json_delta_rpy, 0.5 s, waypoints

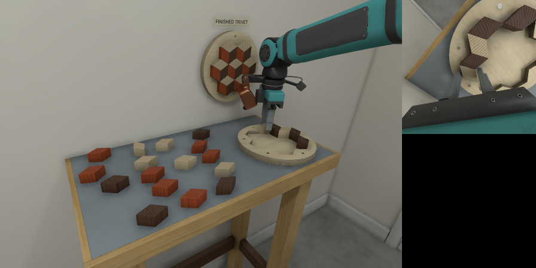R 561 33 39, 0 0 -100, -96 27 0, 38. Camera -51 461 342, 85 -28 -44, -30 -95 2

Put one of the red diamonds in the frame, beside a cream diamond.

{"arm": {"position": {"x": -22.8, "y": 49.5, "z": 29.1}, "rotation": {"roll": 0.0, "pitch": -0.1, "yaw": 0.0}, "grip": 0.41}}
